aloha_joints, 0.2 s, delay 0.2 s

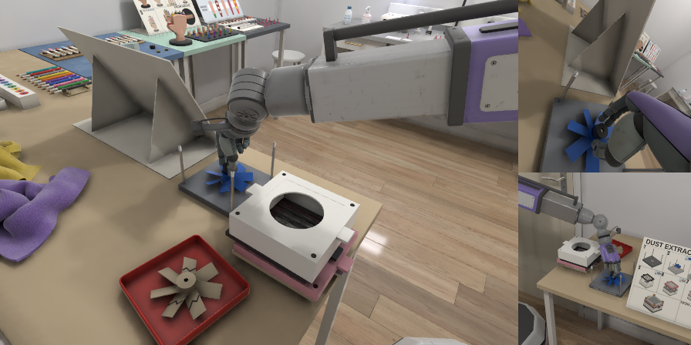R joints -11 74 145 -35 -55 66, 732 50 821, -2 0 -100, 76 -65 -1, 32, tips 15 24 122, 24 71 123, 6 71 123, -8 29 71, -18 31 64. Torso joints 695. Base. Camera 391 517 1216, 40 -71 -58, -85 -52 5
[-0.185, 1.294, 0.145, -0.604, -0.964, 1.153, 0.34, 0.015, 0.024, 0.122, 0.024, 0.071, 0.123, 0.006, 0.071, 0.123, -0.008, 0.029, 0.071, -0.018, 0.031, 0.064, 0.695, 0.000, 0.000, 0.000]

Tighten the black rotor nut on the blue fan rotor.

[-0.041, 1.280, 0.119, 0.054, -0.639, -0.081, 0.33, 0.015, 0.024, 0.122, 0.024, 0.071, 0.123, 0.006, 0.071, 0.123, -0.008, 0.030, 0.076, -0.018, 0.033, 0.069, 0.695, 0.000, 0.000, 0.000]
